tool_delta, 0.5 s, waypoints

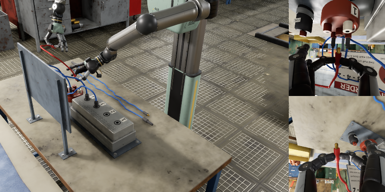R -514 734 1640, -14 91 -39, 95 1 -32, 8, tips 0 -13 129, 23 78 145, 0 13 130, -23 78 145. L -342 799 1395, -80 47 -38, 43 0 -90, 7, tips 0 15 128, 23 -78 145, 0 -10 130, -23 -78 146. Base. Camera 1838, 3 54 84, 100 -5 0

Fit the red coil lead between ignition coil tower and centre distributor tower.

R504501502500499501492t500519485i500500500m500471477r500500500 L509501522499474500493t500492496i500502501m500514491r500502501 B500500500
